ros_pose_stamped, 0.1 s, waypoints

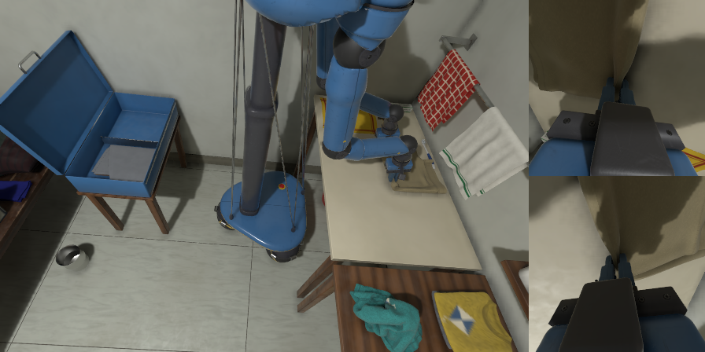R 508 -111 303, 26 0 -97, 97 -1 26, 11. L 505 71 300, 24 0 -97, -97 0 -24, 13. Base. Camera -146 -814 1215, 6 58 -81, 99 3 10
right_pose: {position: {x: 0.5083, y: -0.1108, z: 0.3026}, orientation: {x: 0.703, y: 0.699, z: 0.092, w: 0.091}}
right_gripper: {position: 0.0112}
left_pose: {position: {x: 0.5046, y: 0.0710, z: 0.2998}, orientation: {x: -0.700, y: 0.704, z: -0.087, w: 0.086}}
left_gripper: {position: 0.0129}
base: {forward: 0.0000, left: 0.0000, turn_left: 0.000}

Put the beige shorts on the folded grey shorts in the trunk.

right_pose: {position: {x: 0.5095, y: -0.1125, z: 0.3111}, orientation: {x: 0.704, y: 0.700, z: 0.084, w: 0.085}}
right_gripper: {position: 0.0003}
left_pose: {position: {x: 0.5097, y: 0.0701, z: 0.3125}, orientation: {x: -0.700, y: 0.704, z: -0.086, w: 0.084}}
left_gripper: {position: 0.0069}
base: {forward: -0.0003, left: 0.0000, turn_left: 0.000}
